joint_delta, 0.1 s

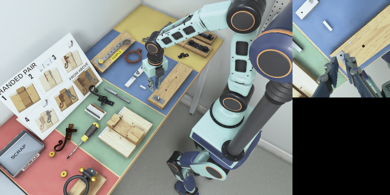R joints -11 8 5 128 -1 45 36, 366 96 102, -1 0 -100, -33 -95 0, 17. Torso joints 363. Base. Camera -68 633 1045, 37 -41 -83, -74 -67 -1

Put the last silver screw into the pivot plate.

R534570510406489522401500 B500500500
